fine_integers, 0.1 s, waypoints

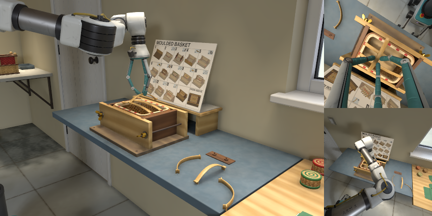R 580 -345 199, -1 -9 -100, 11 99 -9, 15, tips 0 -16 200, 10 7 199, -12 7 199. Base. Camera -231 -1215 483, 70 65 -28, 68 -73 0
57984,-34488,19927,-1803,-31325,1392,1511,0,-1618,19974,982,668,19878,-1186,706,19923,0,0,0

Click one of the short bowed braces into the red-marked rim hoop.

60328,-25582,18526,-1750,-31333,1327,5,0,-1035,19804,855,226,19778,-1029,392,19776,-36,70,-1
